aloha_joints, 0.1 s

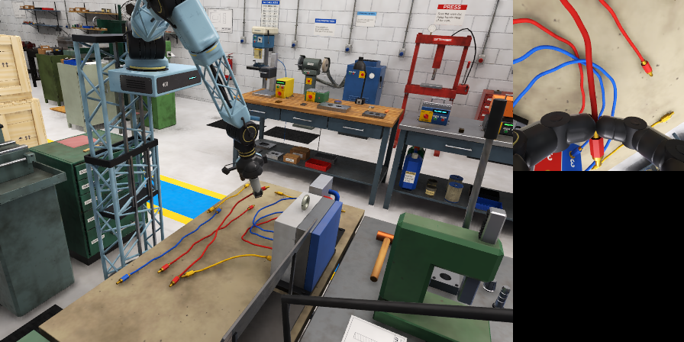R joints 48 68 33 121 -92 11 -64, 558 -60 159, 11 32 -94, -56 80 20, 0, tips 0 -15 158, 30 103 172, 0 7 160, -30 110 169. Torso joints 877. Base. Camera 925 -1160 746, -29 87 -40, 94 34 5
[0.842, 1.187, 0.573, 2.113, -1.600, 0.193, -1.123, 0.00, 0.000, -0.015, 0.158, 0.030, 0.103, 0.172, 0.000, 0.007, 0.160, -0.030, 0.110, 0.169, 0.877, 0.000, 0.000, 0.000]

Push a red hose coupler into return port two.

[0.842, 1.184, 0.589, 2.076, -1.503, 0.201, -1.058, 0.00, 0.000, -0.011, 0.156, 0.030, 0.112, 0.167, 0.000, 0.002, 0.157, -0.030, 0.117, 0.164, 0.877, 0.000, 0.000, 0.000]
